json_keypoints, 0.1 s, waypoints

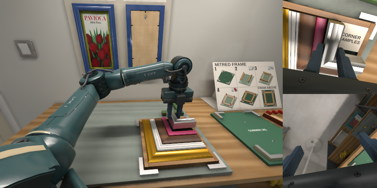R 323 -355 337, 0 0 -100, 0 100 0, 110. L 501 189 91, 2 0 -100, 67 -74 1, 27. Base. Head 37 24. Camera 103 56 366, 73 56 -40, 61 -79 0
{"right": {"points": [323.2, -355.3, 456.7, 323.2, -420.4, 336.7, 323.1, -290.4, 336.6]}, "left": {"points": [499.3, 189.1, 210.6, 517.0, 171.8, 90.8, 485.3, 206.6, 90.4]}, "base": [0.0, 0.0, 0.000], "head": [0.654, 0.416]}

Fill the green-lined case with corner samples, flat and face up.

{"left": {"points": [497.9, 189.0, 198.1, 511.8, 175.8, 78.3, 487.6, 202.4, 78.0]}, "base": [0.0, -0.2, 0.000], "head": [0.653, 0.416]}
